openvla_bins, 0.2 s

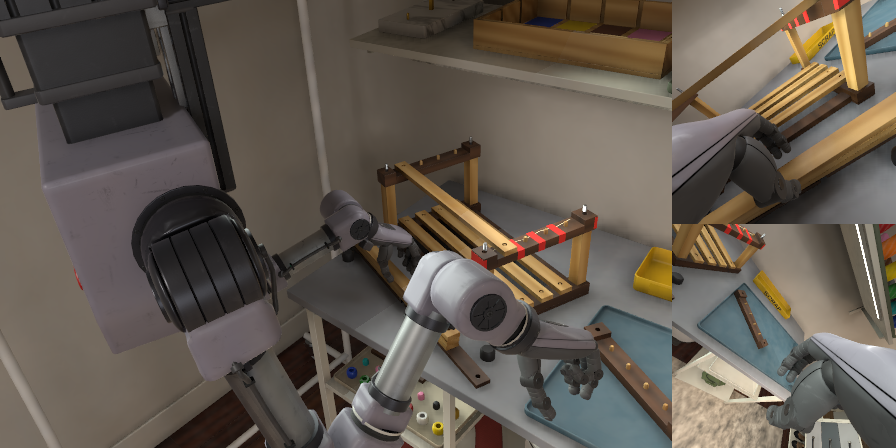R 293 224 807, 31 92 23, 82 -38 43, 42, tips 15 18 124, 23 75 126, 5 75 126, -11 40 66, -27 38 59. L 145 108 1403, 18 85 50, -90 34 -26, 38, tips 15 -20 124, 23 -73 126, 5 -74 125, -13 -74 122, -34 -74 110. Base. Camera 924, -11 -84 -54

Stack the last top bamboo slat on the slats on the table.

128 128 128 128 128 128 112 128 128 128 128 128 128 128 128 128 128 128 128 128 128 128 130 110 119 128 128 128 99 128 127 128 128 129 128 128 129 128 128 129 128 128 128 128 128 128 128
